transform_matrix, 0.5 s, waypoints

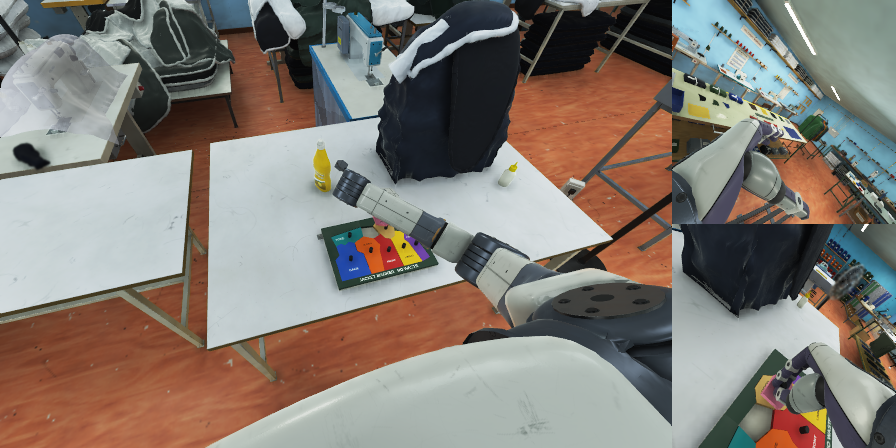R 549 -366 81, 7 -10 -99, 1 -100 10, 0, tips 16 39 124, 24 50 125, 6 57 125, -11 43 56, -22 41 51. L 211 649 634, 31 94 -15, 94 -33 -12, 96, tips 15 12 123, 21 -106 124, 4 -106 125, -13 -107 122, -28 -104 102. Head -24 52. Camera 119 -30 710, 56 -25 -79, -40 -92 0
right matrix: 0.998 0.011 0.069 0.549 0.017 -0.995 -0.097 -0.366 0.068 0.098 -0.993 0.081; gripper: 0.000; thumb: 0.016 0.039 0.124; index: 0.024 0.050 0.125; middle: 0.006 0.057 0.125; ring: -0.011 0.043 0.056; little: -0.022 0.041 0.051
left matrix: 0.164 0.936 0.311 0.211 0.103 -0.330 0.938 0.649 0.981 -0.122 -0.151 0.634; gripper: 0.096; thumb: 0.015 0.012 0.123; index: 0.021 -0.106 0.124; middle: 0.004 -0.106 0.125; ring: -0.013 -0.107 0.122; little: -0.028 -0.104 0.102
head: -0.410 0.909

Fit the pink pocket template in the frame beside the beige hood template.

right matrix: 0.994 -0.091 0.061 0.551 -0.084 -0.990 -0.112 -0.331 0.070 0.106 -0.992 0.051; thumb: 0.016 0.051 0.119; index: 0.022 0.045 0.123; middle: 0.006 0.048 0.120; ring: -0.011 0.043 0.055
left matrix: 0.164 0.936 0.311 0.211 0.103 -0.330 0.939 0.649 0.981 -0.122 -0.150 0.635
head: -0.409 0.908
